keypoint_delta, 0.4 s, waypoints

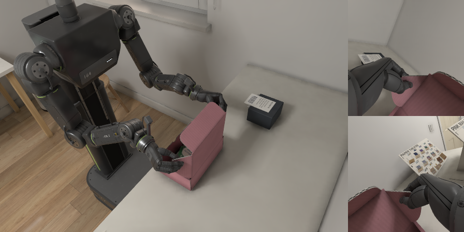R -44 682 467, 94 34 -7, -8 0 -100, 0, tips 13 32 104, 17 42 105, 7 42 105, -10 42 103, -23 44 92. L 116 682 682, 33 35 -88, -94 0 -35, 0, tips 13 -32 104, 18 -41 105, 4 -42 104, -10 -43 102, -23 -44 93. Base. Camera 1665, -7 71 70, 100 9 0

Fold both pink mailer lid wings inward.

R508501542499499464489500456t503534480i499485493m498491494r500493498l501497499 L462502480539498515536498521t504467481i497520489m500507496r501503498l501503499 B500500500
